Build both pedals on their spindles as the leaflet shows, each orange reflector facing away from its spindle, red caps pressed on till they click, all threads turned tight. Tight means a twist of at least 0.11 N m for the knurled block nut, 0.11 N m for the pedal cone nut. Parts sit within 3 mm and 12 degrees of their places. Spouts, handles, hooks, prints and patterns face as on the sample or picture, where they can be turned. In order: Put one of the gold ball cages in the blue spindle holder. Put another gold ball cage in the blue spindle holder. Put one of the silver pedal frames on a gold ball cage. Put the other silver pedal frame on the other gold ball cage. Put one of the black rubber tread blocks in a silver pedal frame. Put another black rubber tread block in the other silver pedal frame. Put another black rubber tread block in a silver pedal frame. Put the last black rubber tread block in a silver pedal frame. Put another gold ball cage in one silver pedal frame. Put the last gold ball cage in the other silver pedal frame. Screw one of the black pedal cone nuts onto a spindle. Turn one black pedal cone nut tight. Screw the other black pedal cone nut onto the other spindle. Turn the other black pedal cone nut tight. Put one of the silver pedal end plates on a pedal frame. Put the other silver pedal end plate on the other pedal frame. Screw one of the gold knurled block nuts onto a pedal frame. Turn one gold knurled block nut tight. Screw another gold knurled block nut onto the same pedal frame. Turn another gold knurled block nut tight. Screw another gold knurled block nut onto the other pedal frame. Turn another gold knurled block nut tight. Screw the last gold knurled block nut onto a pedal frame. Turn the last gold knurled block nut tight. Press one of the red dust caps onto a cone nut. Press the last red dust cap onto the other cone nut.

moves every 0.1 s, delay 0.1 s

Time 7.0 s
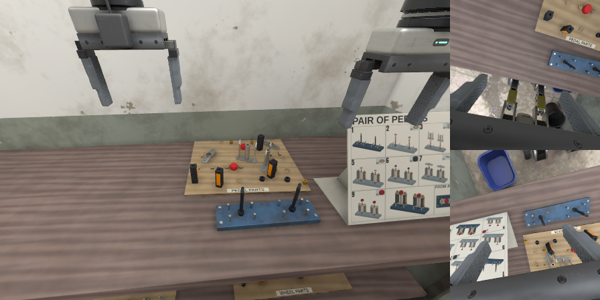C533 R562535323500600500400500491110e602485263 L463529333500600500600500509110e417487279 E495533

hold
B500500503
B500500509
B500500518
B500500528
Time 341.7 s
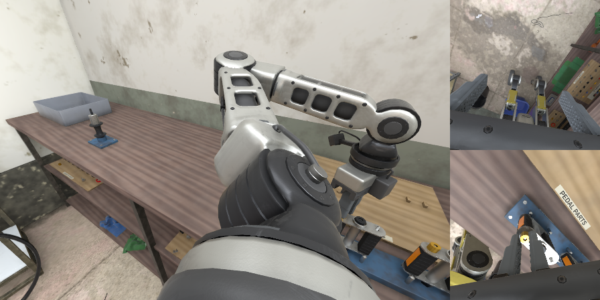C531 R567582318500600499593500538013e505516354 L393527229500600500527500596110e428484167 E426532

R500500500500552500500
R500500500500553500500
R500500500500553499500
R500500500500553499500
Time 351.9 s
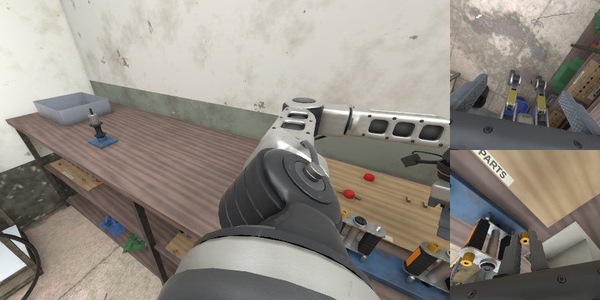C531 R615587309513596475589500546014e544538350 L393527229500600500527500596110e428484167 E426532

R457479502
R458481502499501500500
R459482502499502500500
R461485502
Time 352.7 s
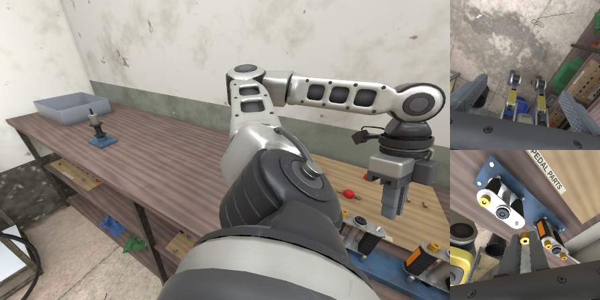C531 R582574311512596475590500543014e512522356 L393527229500600500527500596110e428484167 E426532

R497501500
hold
hold
R500508498
R500516496
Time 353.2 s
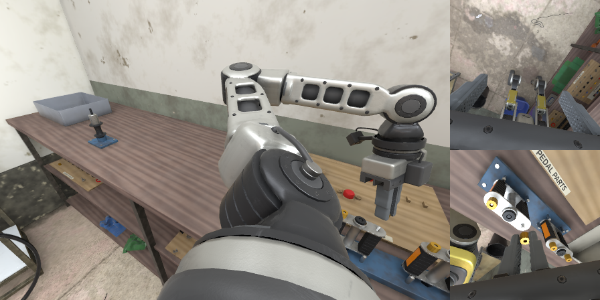C531 R581575311512596475590500543014e509521355 L393527229500600500527500596110e428484167 E426532

R500515497
R499511499
R499508500
R500507500
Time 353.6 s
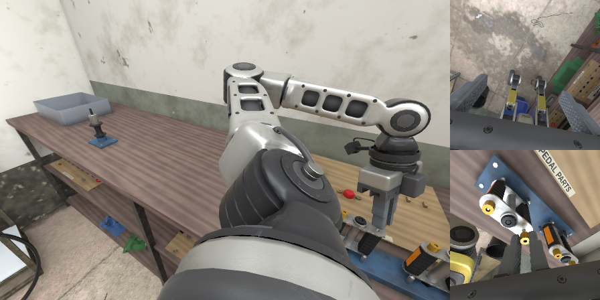C531 R580581310512596475590500543014e510521355 L393527229500600500527500596110e428484167 E426532

hold
R500501500
hold
hold
R500501500500500500510
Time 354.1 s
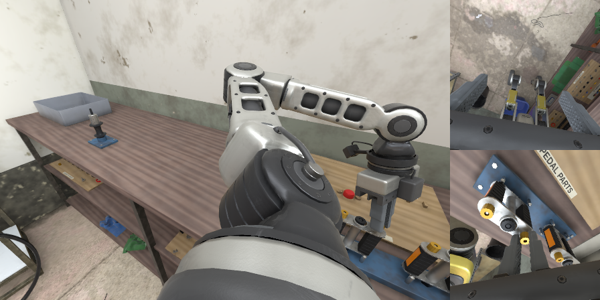C531 R581582310512596475590500543014e510521355 L393527229500600500527500596110e428484167 E426532

R500501500500500500506
hold
hold
R500500500502500501500
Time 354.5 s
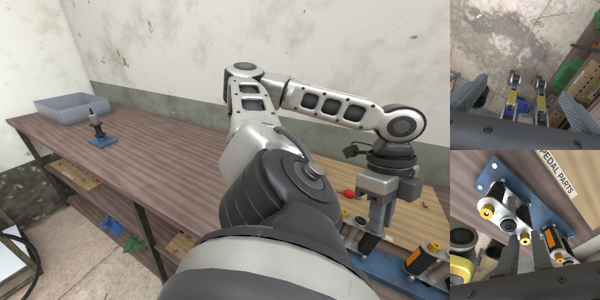C531 R580583310512596475590500543020e510521355 L393527229500600500527500596110e428484167 E426532

R500499501507500503500
R500499501510500505500
R500499500511500505500
R500499500511500505500
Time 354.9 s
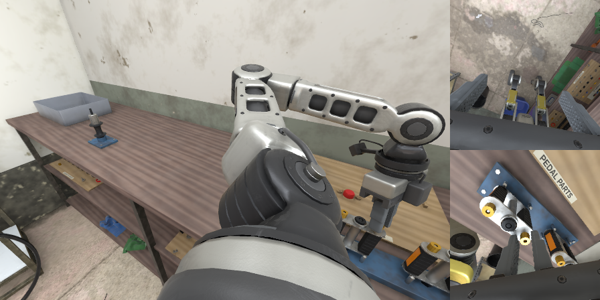C531 R580582310507599485590500543020e514522356 L393527229500600500527500596110e428484167 E426532

R500499500511500505500
R500500500508495505500
R500500500504486503500
R500500500501484501500
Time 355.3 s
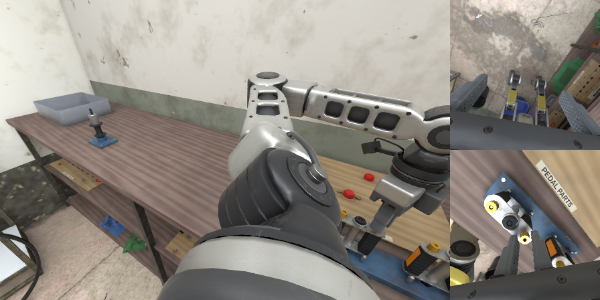C531 R580582310500600500586501552020e524526355 L393527229500600500527500596110e428484167 E426532

hold
hold
hold
R500500500500500500488
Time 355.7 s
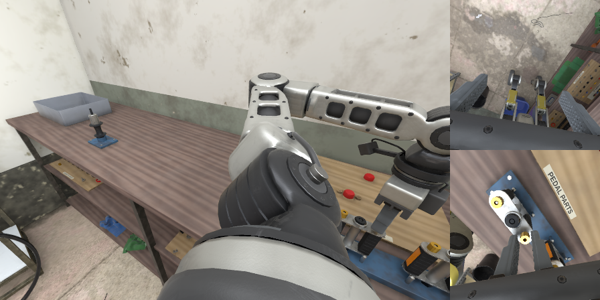C531 R580582310500600500582501558020e524526355 L393527229500600500527500596110e428484167 E426532

hold
hold
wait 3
R500500500500523499500
R500500500500546499500
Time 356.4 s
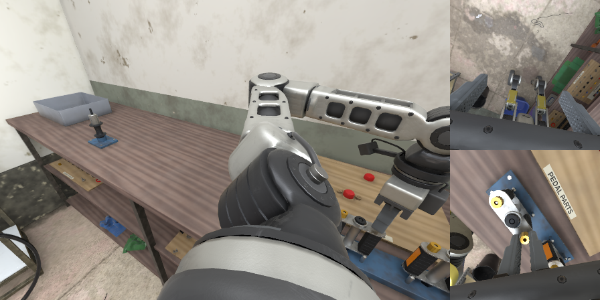C531 R580582310500600500584501554014e524526355 L393527229500600500527500596110e428484167 E426532

R500500500500553500500
R501500500500553500500
R500500500500554500500
R500500500500554499500
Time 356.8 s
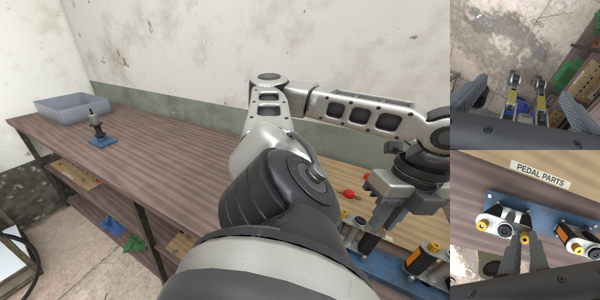C531 R580582310499600500597501477014e525526355 L393527229500600500527500596110e428484167 E426532

R500500500500554499500
R500500500500554500500
R501500500500554500500
R500500500499554500500
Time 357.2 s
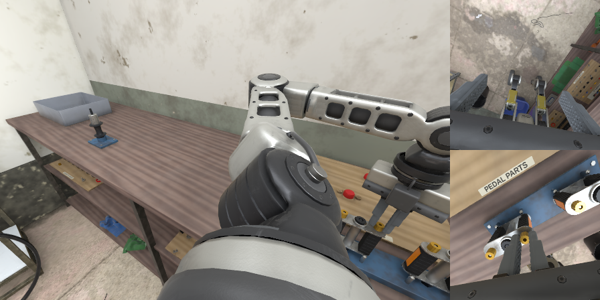C531 R580582310500600500558500418014e525527355 L393527229500600500527500596110e428484167 E426532

R500500500499554500500
R500500500500554500500
R500500499500554500500
R500500499499554500500
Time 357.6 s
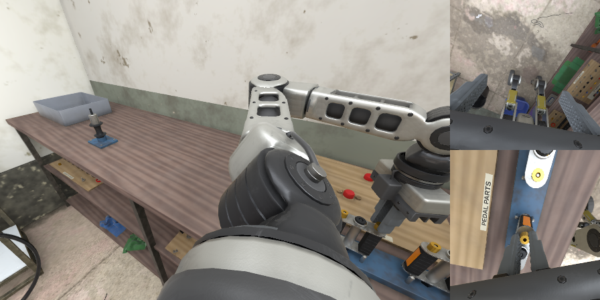C531 R581582310500600500479500402014e525527355 L393527229500600500527500596110e428484167 E426532

R500500500499554500500
R500500500499554500500
R500500500500554500500
R500500499500554500500
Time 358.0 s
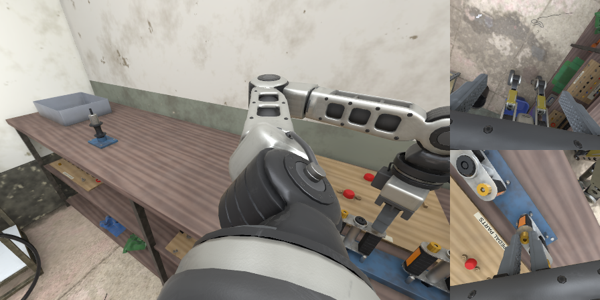C531 R581582310500600500414500449014e524527355 L393527229500600500527500596110e428484167 E426532

R500500499500554500500
R500500500500554500500
R500500500499554500500
R500500500500554500500
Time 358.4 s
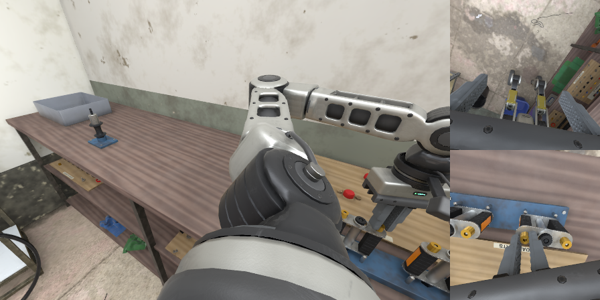C531 R581582310500600500404500528014e525527355 L393527229500600500527500596110e428484167 E426532

R499500500500555500500
R500500500500555500500
R500500500500554500500
R500500500500550500510
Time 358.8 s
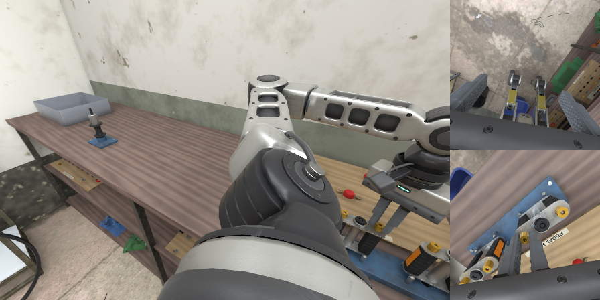C531 R581582310500600500466500594014e524527355 L393527229500600500527500596110e428484167 E426532

R500500500500531500506
R500500500500507500500
R500500500500479500500
R500499500500456500500
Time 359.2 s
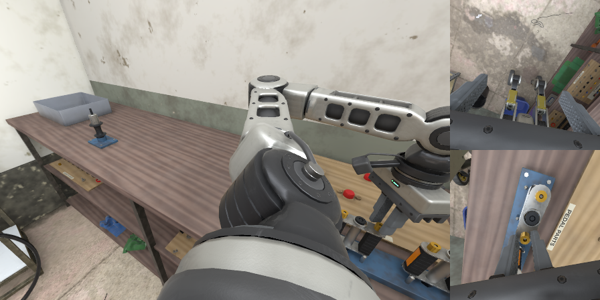C531 R581582310500600499501501600020e524527355 L393527229500600500527500596110e428484167 E426532

R500499500500447500500
R500500500500446501500
R500500500500446501500
R500500500500446500500
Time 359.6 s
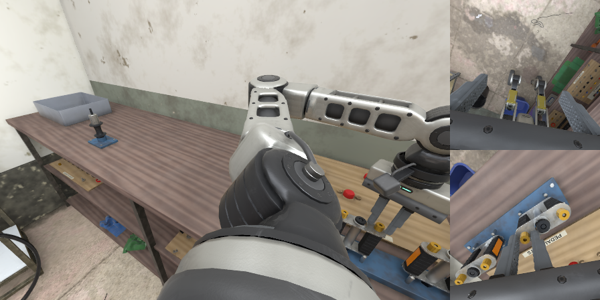C531 R581582310500600499426500568020e525527355 L393527229500600500527500596110e428484167 E426532

R500500500500446500500
R500500500500446500500
R500500500500446500500
R500500500500446500500
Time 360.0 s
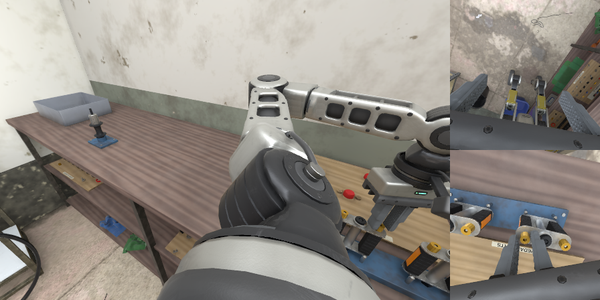C531 R581582310500600499400500492020e524527355 L393527229500600500527500596110e428484167 E426532

R500500500500446500500
R500500500500446500500
R500500500500446500500
R500500500500446500500
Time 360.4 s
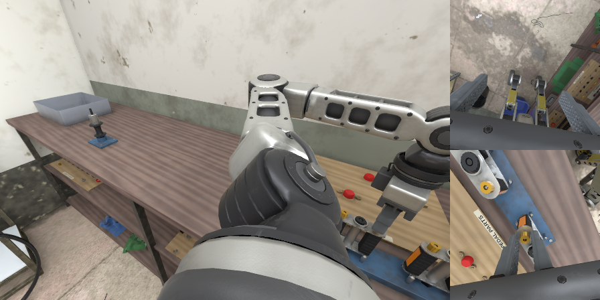C531 R581582310500600500438500421020e524527355 L393527229500600500527500596110e428484167 E426532

R500500500500446500500
R500500500500446500500
R500500500500446500500
R500500500500446500500
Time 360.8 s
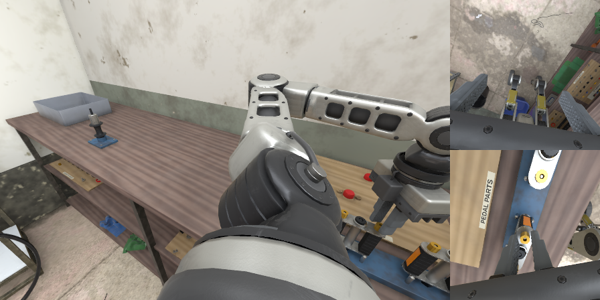C531 R580582310500600500506500400020e524527355 L393527229500600500527500596110e428484167 E426532

R500500500500446501500
R500500500500446501500
R500500500500446500500
R500500500500446500500
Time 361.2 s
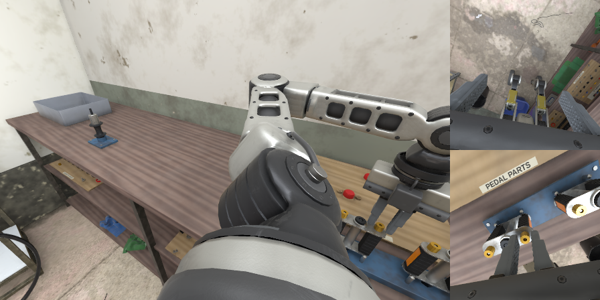C531 R581582310499600500583500445020e524526355 L393527229500600500527500596110e428484167 E426532

R500500500500446500500
R500500500500446500500
R500500500500446500500
R500500500500450500500
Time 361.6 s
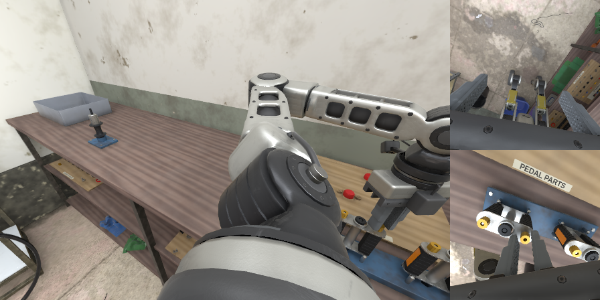C531 R580582310500600499599500513020e524526355 L393527229500600500527500596110e428484167 E426532

R500500500500469500500
hold
hold
R500500500500500500488
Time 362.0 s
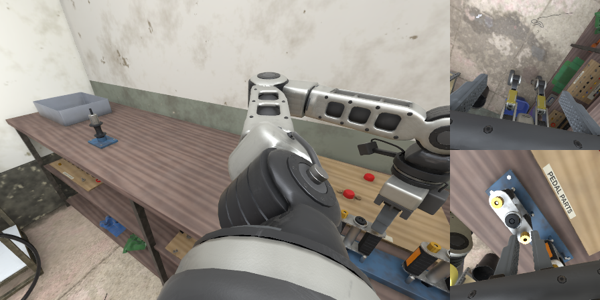C531 R580582310500600499582500558020e524526355 L393527229500600500527500596110e428484167 E426532

hold
hold
hold
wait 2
R500500500500523500500
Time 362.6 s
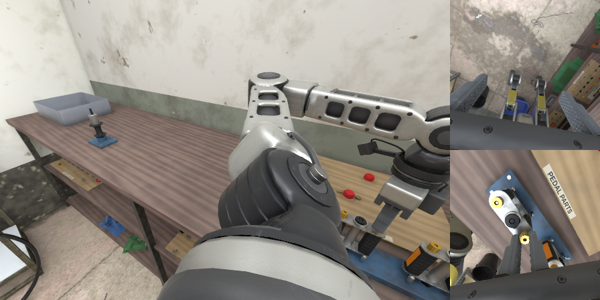C531 R580582310500600499581500558014e524526355 L393527229500600500527500596110e428484167 E426532

R500500500500546500500
R500500500500553500500
R500500500500554500500
R500500500500554500500
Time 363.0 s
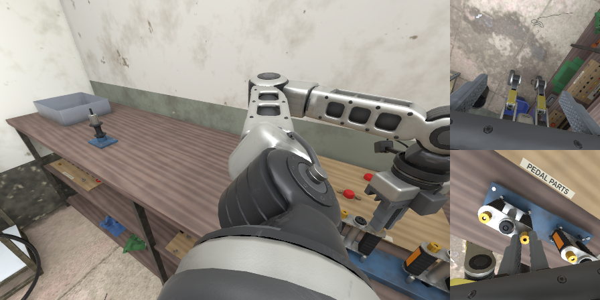C531 R580582310500600499600500497014e524526355 L393527229500600500527500596110e428484167 E426532

R500500500500554500500
R500500500500554499500
R500500500500554499500
R500500500500554500500
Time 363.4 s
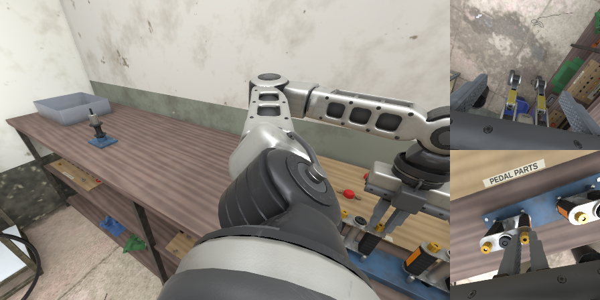C531 R580582310500600500573500432014e524526355 L393527229500600500527500596110e428484167 E426532

R500501500500554500500
R500501500500554500500
R500500500500554500500
R500500500499554500500
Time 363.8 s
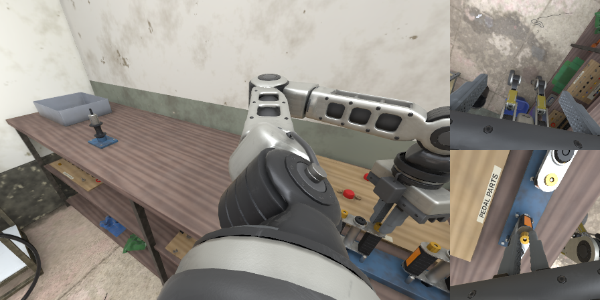C531 R580582310500600500489500401014e525527355 L393527229500600500527500596110e428484167 E426532

R500500500499554500500
R500500500500554500500
R500500499500554500500
R500500500500554500500
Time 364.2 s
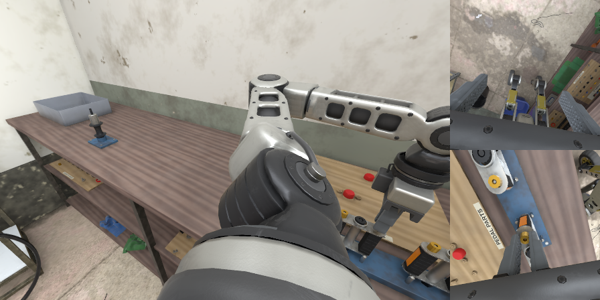C531 R581582310500600500420500440014e525527355 L393527229500600500527500596110e428484167 E426532

R500500500499554500500
R500500500499554500500
R500500500500554500500
R500500500500554500500
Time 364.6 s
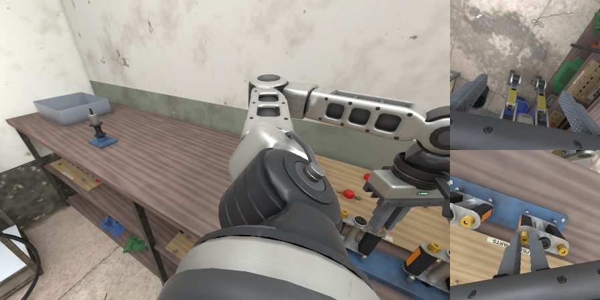C531 R581582310500600500400500508014e524527355 L393527229500600500527500596110e428484167 E426532

R500500500500554500500
R500500500500554500500
R500500500500554500500
R500500500500554500500
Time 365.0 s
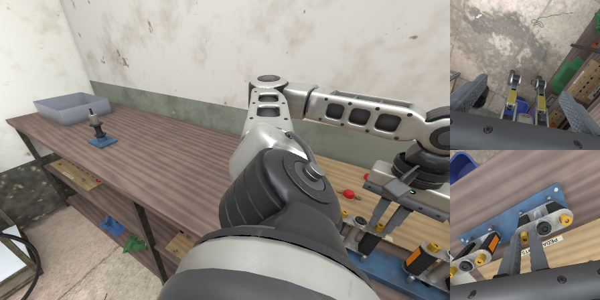C531 R581582310500600500438500579014e524527355 L393527229500600500527500596110e428484167 E426532

R500500500500551500510
R500500500500532500506
hold
hold
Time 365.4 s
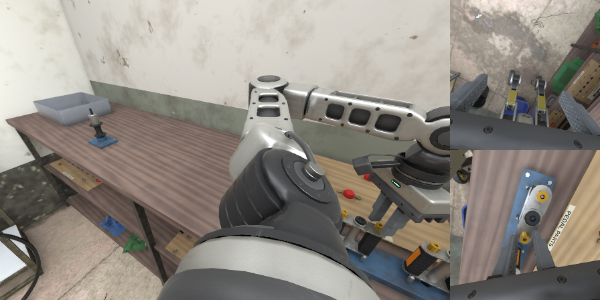C531 R581582310500600500502500600020e525527355 L393527229500600500527500596110e428484167 E426532

R500500500500496500500
R500500500500477500500
R500500500500457500500
R499500500500448500500
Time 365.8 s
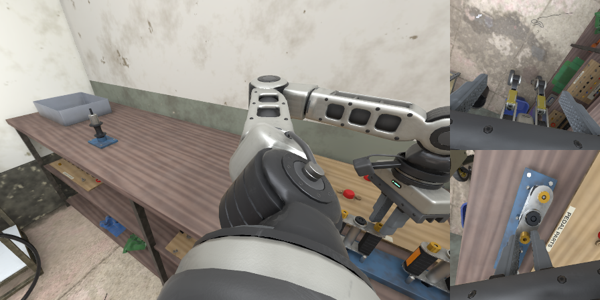C531 R581582310500600500479500598020e524527355 L393527229500600500527500596110e428484167 E426532

R499500500500446500500
R500500500500446500500
R501500500500446500500
R500500500500446500500
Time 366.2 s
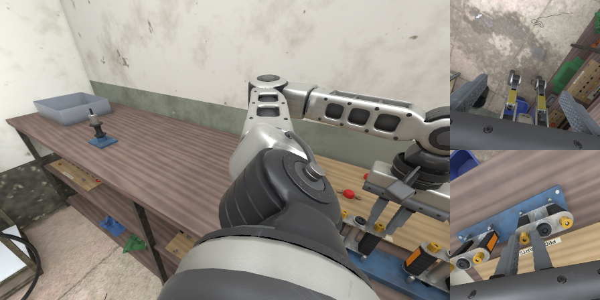C531 R580582310500600500414500552020e524527355 L393527229500600500527500596110e428484167 E426532

R500500500500446500500
R500500500500446500500
R500500500500446500500
R500500500500446500500
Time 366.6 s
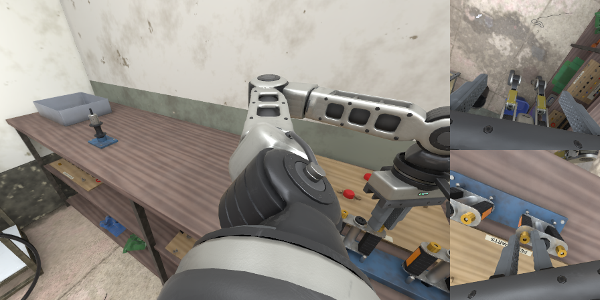C531 R581582310500600500402500482020e524527355 L393527229500600500527500596110e428484167 E426532

R500500500499446500500
R500500500499446500500
R500500500500446500500
R500500500500446500500
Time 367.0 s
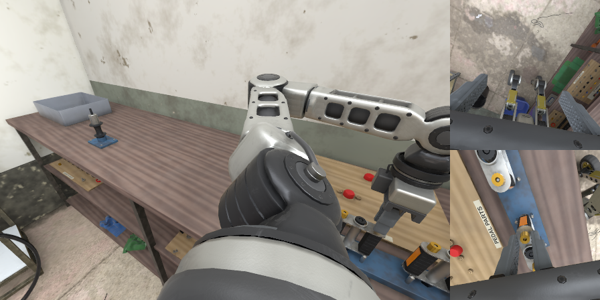C531 R580582310500600499455500411020e524527355 L393527229500600500527500596110e428484167 E426532

R500500499500446501500
R500500500500446501500
R500500500500446500500
R500500500500446500500
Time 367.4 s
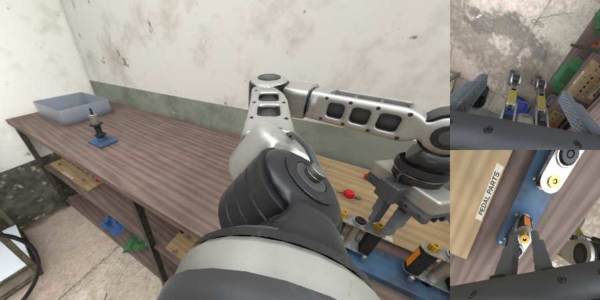C531 R580582310500600499535500406020e524526355 L394527229500600500527500596110e428484167 E426532

R500500500500446500500
R500500500500446500500
R500500500500446500500
R500500500500446501500
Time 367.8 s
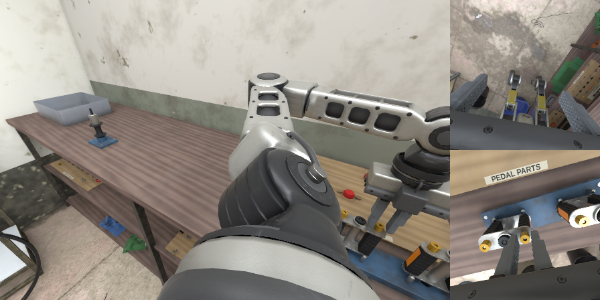C531 R580582310500600499593499462020e524526355 L393527229500600500527500596110e428484167 E426532

R500500500500446501500
R500500500501446500500
R500500500501450500500
R500500500500469500500
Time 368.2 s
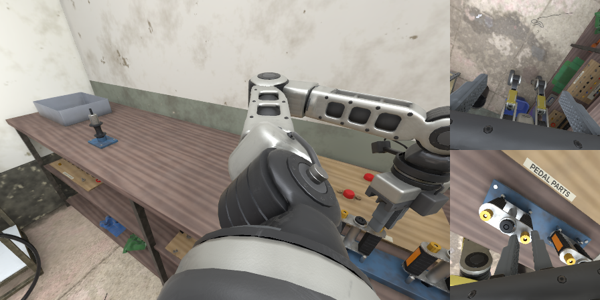C531 R580582310500600500591500542020e524526355 L393527229500600500527500596110e428484167 E426532

R500500500499489500500
hold
R500500500500500500488
hold
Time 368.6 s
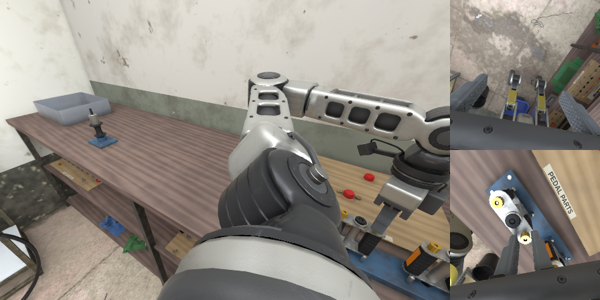C531 R580582310500600499581500558020e524526355 L393527229500600500527500596110e428484167 E426532

hold
hold
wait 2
R500500500500523500500
R500500500500546500500
